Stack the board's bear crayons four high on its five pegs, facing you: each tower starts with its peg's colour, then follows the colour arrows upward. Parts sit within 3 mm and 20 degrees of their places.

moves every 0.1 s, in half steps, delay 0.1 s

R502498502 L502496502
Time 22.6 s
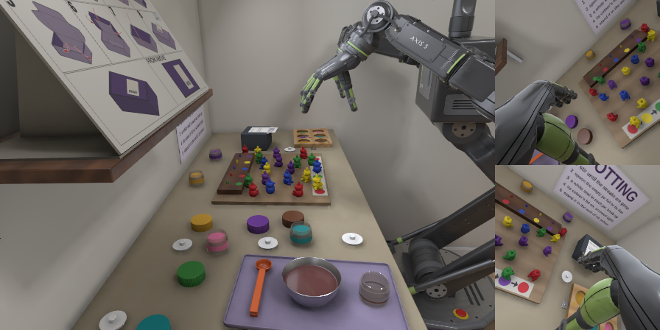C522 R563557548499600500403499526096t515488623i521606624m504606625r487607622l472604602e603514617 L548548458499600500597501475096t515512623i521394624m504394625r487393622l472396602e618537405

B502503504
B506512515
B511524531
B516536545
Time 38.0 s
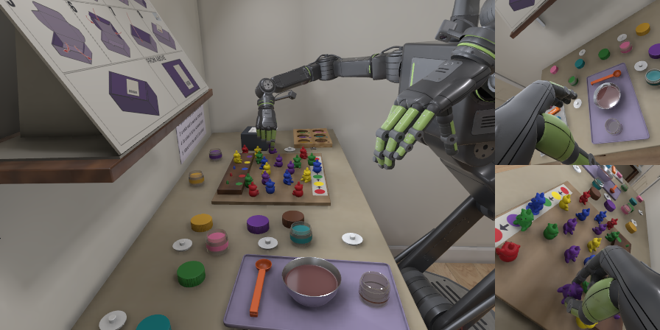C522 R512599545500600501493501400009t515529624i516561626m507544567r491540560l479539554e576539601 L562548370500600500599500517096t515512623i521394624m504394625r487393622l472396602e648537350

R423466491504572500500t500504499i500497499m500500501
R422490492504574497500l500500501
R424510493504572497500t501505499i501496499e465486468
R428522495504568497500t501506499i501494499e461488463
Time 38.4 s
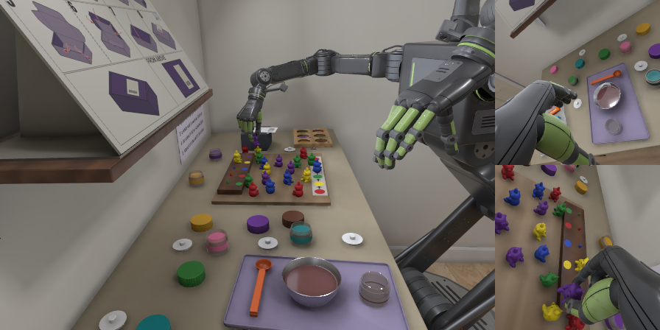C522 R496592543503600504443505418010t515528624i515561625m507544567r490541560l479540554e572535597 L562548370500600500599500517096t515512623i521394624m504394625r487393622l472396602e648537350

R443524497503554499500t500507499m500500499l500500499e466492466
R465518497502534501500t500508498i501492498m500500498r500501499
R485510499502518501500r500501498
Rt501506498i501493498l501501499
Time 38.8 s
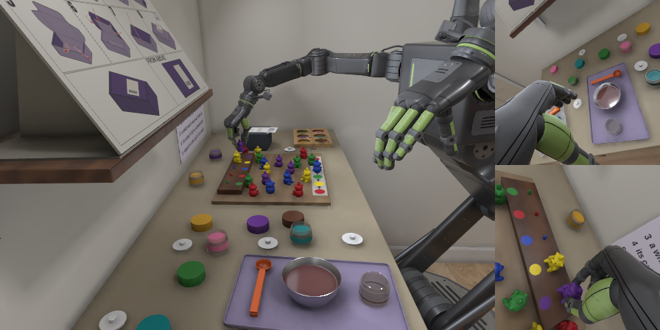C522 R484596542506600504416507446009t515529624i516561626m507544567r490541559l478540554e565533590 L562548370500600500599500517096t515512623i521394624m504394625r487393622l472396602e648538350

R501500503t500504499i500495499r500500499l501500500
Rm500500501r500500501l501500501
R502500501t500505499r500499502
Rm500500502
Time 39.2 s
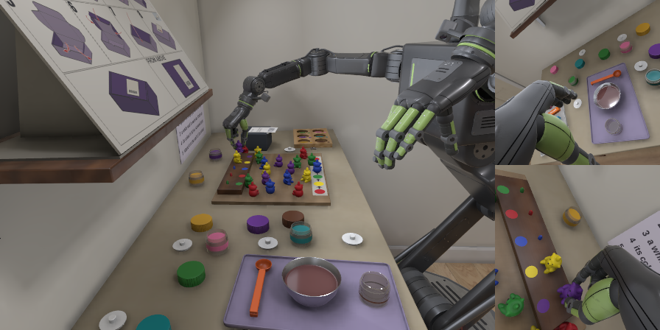C522 R483597542506600504415507448009t515528624i515561626m507544566r490542558l479541553e564533590 L562548370500600500599500517096t515512623i521394624m504394625r487393622l472396602e648538350

hold
R504500500
hold
hold
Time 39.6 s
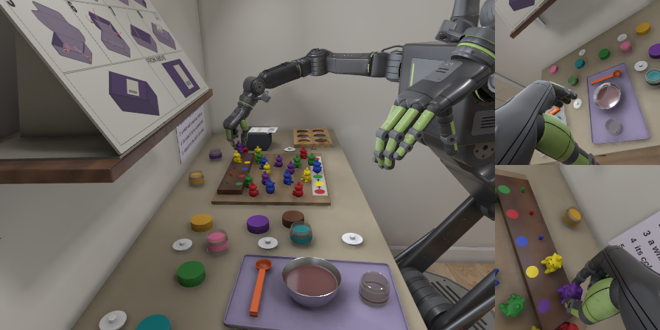C522 R483597542506600504415507448009t515528624i515561626m507544568r490541560l479541554e564533590 L562548370500600500599500517096t515512623i521394624m504394625r487393622l472396602e648538350

hold
R502500501
R502502501501500498500
R501502503504498497500
R503502504504498497500
R504504502502498496500
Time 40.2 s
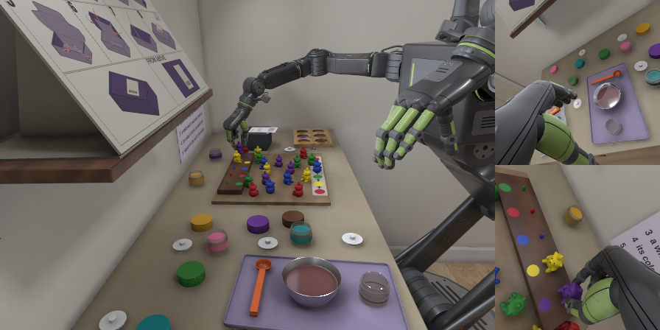C522 R483598542507600506415509448009t515528624i515561626m507544568r490541560l479541554e564533589 L562548370500600500599500517096t515512623i521394624m504394625r487393622l472396602e648538350

R502508501
R500508500
R502508501
R502506501
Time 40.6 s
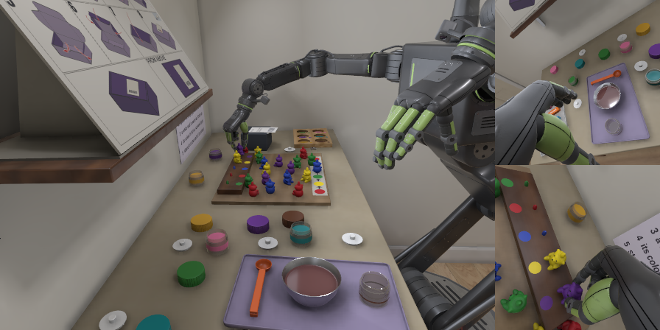C522 R483600542509599506416511447009t515528624i515561626m507544568r490541560l479541554e563534588 L562548370500600500599500517096t515512623i521394624m504394625r487393622l472396602e648538350

R502506501
R502504501t500503499i500497499
R502504501t500501500i500499500
R502500501t500498500i500502500
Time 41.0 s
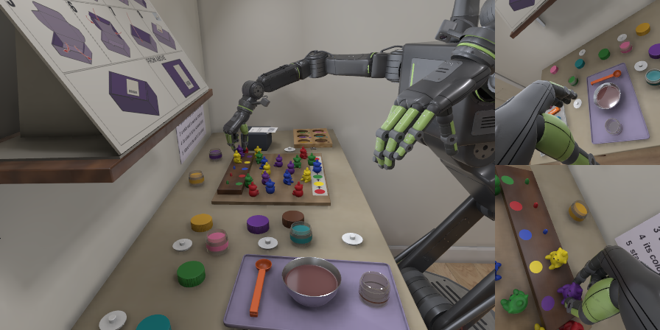C522 R483601542509599506416511447009t515528624i515561626m507544568r490541560l479541554e563535588 L562548370500600500599500517096t515512623i521394624m504394625r487393622l472396602e648538350

R502494501t500496500i499504500
R502492501t500490500i500513499m500500502r500500502l500499501
Ri500511499r500499503l500499502
Rt500497500i500507499r500498503l500499504
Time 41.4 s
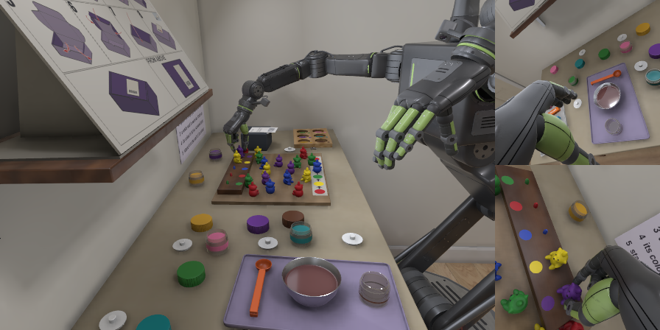C522 R483601542509599506416511447016t515524624i515566626m507544568r490541560l479540554e563535588 L562548370500600500599500517096t515512623i521394624m504394625r487393622l472396602e648538350

Ri500501500m499499504r500499503l500499504
Rm499499504l501499502
Rr500500502l501500502
Rm500500502
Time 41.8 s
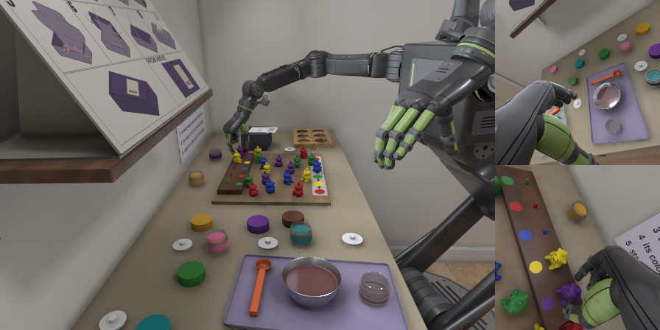C522 R483601542509599506416511447022t515521624i515573625m506543572r490540564l478539558e563535588 L562548370500600500599500517096t515512623i521394624m504394625r487393622l472396602e648538350

R501496503r500500502
hold
hold
hold
R502490501t500502500i500497500r500501500
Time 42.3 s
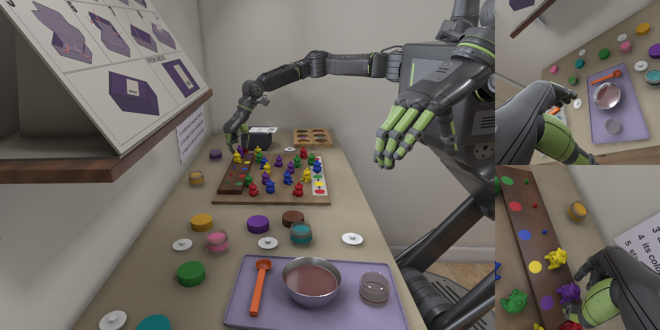C522 R483601542509599506416511447022t515521624i515573625m506543574r490540566l479539560e563535588 L562548370500600500599500517096t515512623i521394624m504394625r487393622l472396602e648538350

R503478504499502502500t500507499i500493499m500500498r500501498l500500498
R508460518498508504500t500502500i500498500m500501500r500501500l500500499
R515452535496516507500t500506499i500494499m500500499r500500498l500500499
R520470552494526511500t500499500i500499500m500500501r500500501l500500501
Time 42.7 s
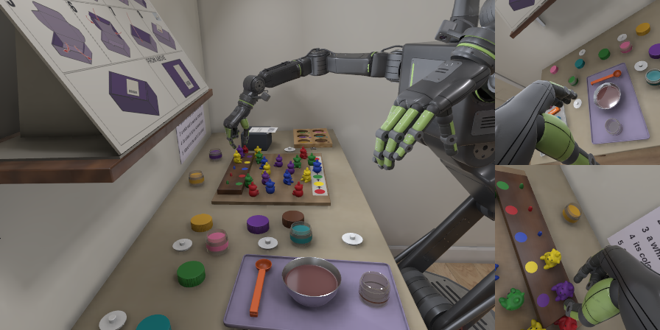C522 R484595545507600505413509451016t515525624i515569625m506543573r490541565l479539558e565533590 L562548370500600500599500517096t515512623i521394624m504394625r487393622l472396602e648538350

R522498560493530512500t500504499i500494499m500500499r500500499l500500499
R519516549494522508500t500498501i500503501m500500501r500500501l500500501
R512516529495512504500t500498501
R505510512499506502500
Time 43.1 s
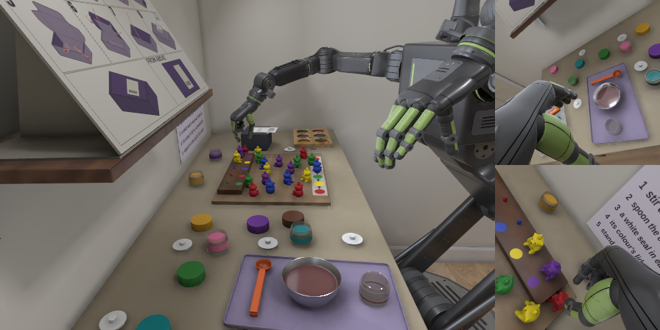C522 R488595555500600500406500467014t515526624i515567625m506543573r490540565l479539559e574533599 L562548370499600500599500517096t515512623i521394624m504394625r487393622l472396602e648538350

hold
hold
hold
R502512501499502502500
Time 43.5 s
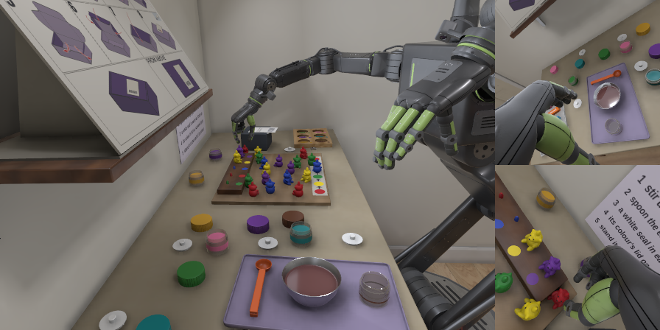C522 R488596556500600500405500468017t515524624i515570626m506543574r490540566l479539559e576534600 L562548370500600500599500517096t515512623i521394624m504394625r487393622l472396602e648538350

R502526501e496502498
R502536501500502500500
R502534501t500506500i500494500
R502530501
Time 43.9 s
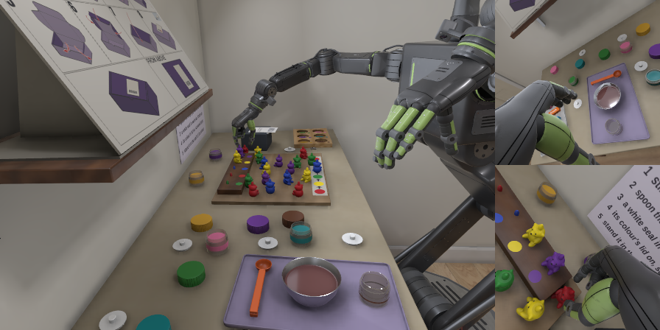C522 R488602556499600500405499469017t515524624i515570626m506543574r490540566l479539559e575534600 L562548370499600500599501517096t515512623i521394624m504394625r487393622l472396602e648537350

R502516501i500493500
R502506501t500505500i500493500
Rt500502499i500496499
Rt501506498i501492497m500500498r500500498l500500499
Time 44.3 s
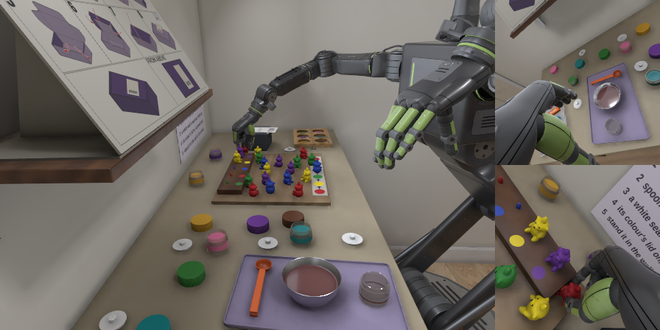C522 R488605556499600500405499470010t515529625i515564627m506543574r490540566l479539559e574536599 L562548370499600500599501517096t515512623i521394624m504394625r487393622l472396602e648537350

Rt501507498i501492497m500500497r500500497l501500497
R502500501t501509498i501492498
Rm500500497r500500497
R502498501m500500497r500500497l500500498
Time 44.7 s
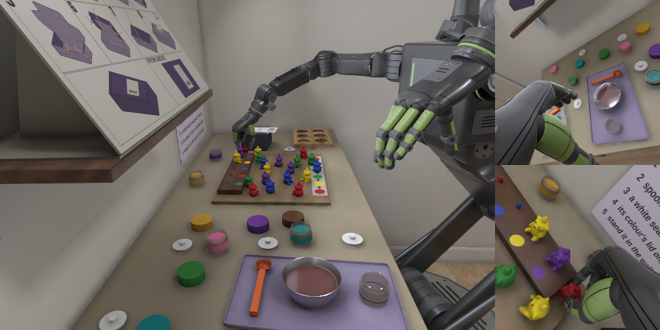C522 R488605556499600500405499469009t515529624i515563626m506543571r490540563l479539557e574536599 L562548370500600500599500517096t515512623i521394624m504394625r487393622l472396602e648537350

R502490501
R502478501m500500497r500500497l500501498
R500452500
R500428496m500500497r500501498l501501498
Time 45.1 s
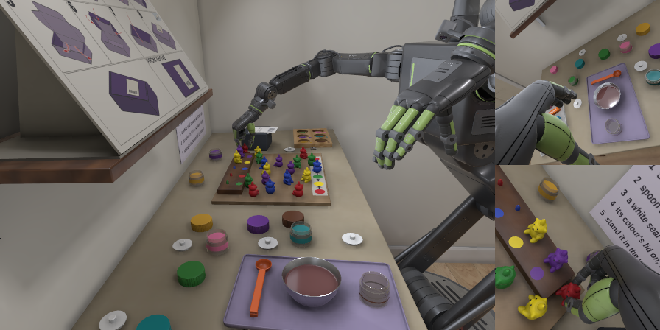C522 R488602556499600500405500470009t515529624i515563626m507544568r490540560l479540555e575535600 L562548370500600500599500517096t515512623i521394624m504394625r487393622l472396602e648537350

R499418481
R496424461e488474489
R487448427501498498500m500501498r499501499l500501499e462470466
R481474397499496497500
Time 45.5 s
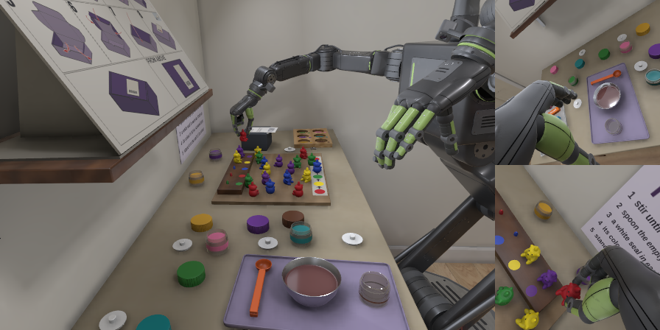C522 R487586550499600500405499469009t515529624i515563626m507544566r491541559l479540553e575531599 L562548370500600500599501517096t515512623i521394624m504394625r487393622l472396602e648537350

R478490381499496497500
R479498378499496497500
R479504378499494497500
R478514379499494497500e443498415
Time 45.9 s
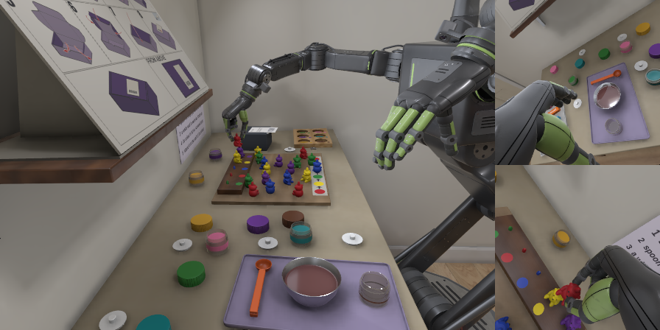C522 R482585521502600499406502466010t515529624i515563626m507545564r490542558l479541552e559528582 L562548370500600500599500517096t515512623i521394624m504394625r487393622l472396602e648538350

R480534385499496497500e448506411
R482548395498496499500
R490546426
R494528460
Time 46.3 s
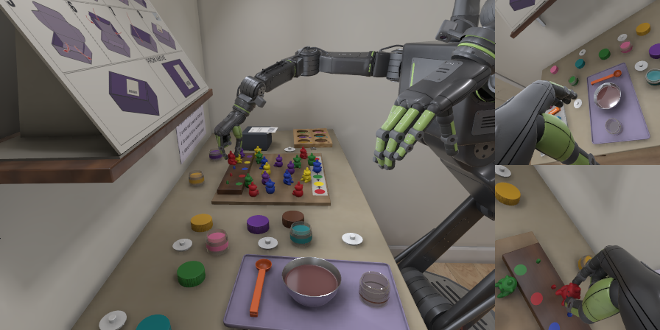C522 R478593500504600499407504463010t515529624i515563626m507545564r490542558l479541552e551530567 L562548370499600500599501517096t515512623i521394624m504394625r487393622l472396602e648537350

R497510489
hold
R503498504
hold
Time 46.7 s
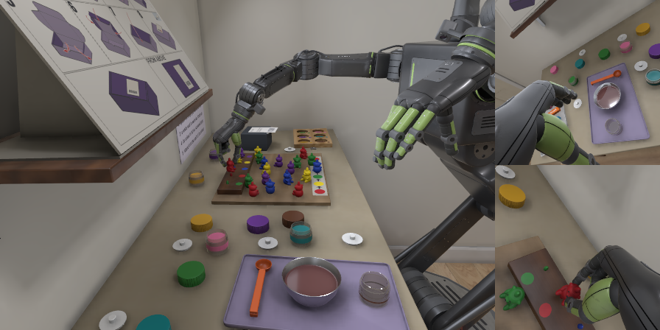C522 R477596497504600499407503463010t515529624i515563626m507545564r490542558l479541552e549532563 L562548370499600500599501517096t515512623i521394624m504394625r487393622l472396602e648537350

hold
R501500503501500498500
R500502504
R500504504504500497500
